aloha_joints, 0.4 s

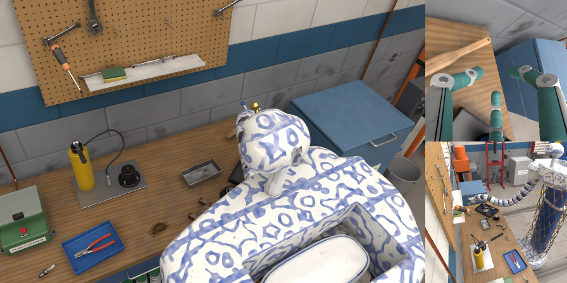R joints 12 13 6 21 -20 -27 105, 869 -615 152, 45 -64 -62, -66 -71 26, 46, tips 0 -31 147, 27 15 147, -27 15 146. Torso joints 692. Camera -286 442 1487, 58 -40 -71, -50 -86 8
[0.211, 0.224, 0.111, 0.363, -0.350, -0.467, 1.836, 0.32, 0.000, -0.031, 0.147, 0.027, 0.015, 0.147, -0.027, 0.015, 0.146, 0.692]

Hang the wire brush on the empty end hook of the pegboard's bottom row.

[0.203, 0.225, 0.120, 0.365, -0.336, -0.470, 1.837, 0.32, 0.000, -0.030, 0.147, 0.026, 0.015, 0.147, -0.026, 0.016, 0.147, 0.654]
